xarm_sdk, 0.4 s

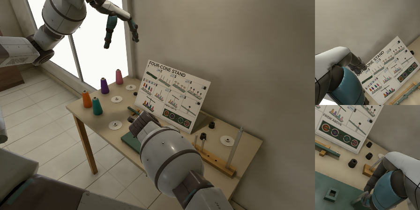R 586 -78 108, 2 -4 -100, 100 0 2, 0, tips 22 47 153, 24 72 154, 8 56 78. L 599 271 481, 0 0 -100, -100 0 0, 119, tips 21 14 152, 30 -130 154, 6 -130 154. Base. Camera 204 -492 789, 49 62 -61, 79 -61 1
right.set_servo_cartesian([586.5, -78.5, 107.8, 178.7, 2.4, 90.2])
right.set_gripper_position(0)
right.move_thumb(21.8, 47.2, 152.6)
right.move_index(24.1, 72.4, 154.4)
right.move_middle(8.5, 56.2, 78.1)
left.set_servo_cartesian([598.6, 271.5, 480.6, 179.8, 0.0, -90.0])
left.set_gripper_position(850)
left.move_thumb(21.4, 13.5, 151.9)
left.move_index(29.9, -129.6, 153.6)
left.move_middle(5.8, -130.1, 154.5)
base.move(0.0, 0.0, 0.0)

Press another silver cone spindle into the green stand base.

right.set_servo_cartesian([587.6, -78.0, 98.7, 179.1, 3.0, 90.2])
right.move_thumb(24.8, 60.5, 148.3)
right.move_index(26.1, 59.2, 150.2)
right.move_middle(8.5, 56.2, 78.0)
left.set_servo_cartesian([598.6, 271.6, 480.9, 179.8, 0.0, -90.0])
base.move(0.2, -0.2, 0.0)
